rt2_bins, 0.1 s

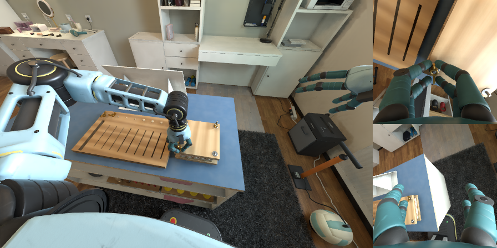R 554 -284 1091, 51 27 -82, -7 -93 -35, 112, tips 19 -66 131, 19 66 131, -19 66 131, -19 -66 131. L 375 126 872, 0 0 -100, 54 -84 0, 4, tips 18 7 132, 19 -13 131, -19 -14 131, -19 8 131. Base. Head 17 50. Camera 128 21 1331, 62 19 -76, 29 -96 0

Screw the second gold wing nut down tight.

0 128 128 128 128 128 128 0 128 128 128 128 128 128 128 128 128 128 128 128 128 128 128 128 128 107 255 128 124 127 128 136 125 128 135 126 128 125 126 128 128 128 128 128
